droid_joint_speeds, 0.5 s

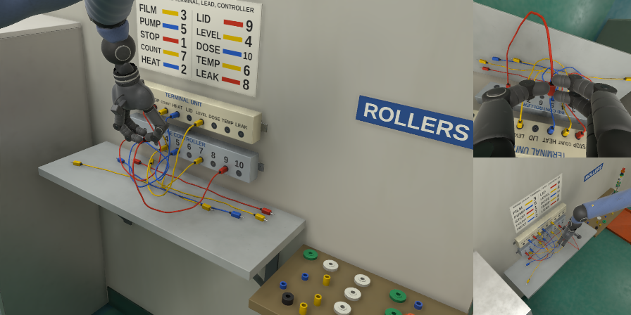R joints 114 35 -120 109 -62 -1 50, 813 -167 201, 27 5 -96, -36 93 -5, 4, tips 0 -15 159, 15 9 160, -15 13 160. Torso joints 724. Base. Camera 162 -1105 697, 66 61 -43, 70 -72 5

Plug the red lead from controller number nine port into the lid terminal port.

[-0.05, -0.26, 0.01, -0.52, -0.08, 0.14, 0.07, 1.00, 0.000, 0.000, 0.000, 0.000, 0.000, 0.000, 0.000, 0.000, 0.000, -0.003, 0.000, 0.000, 0.000]
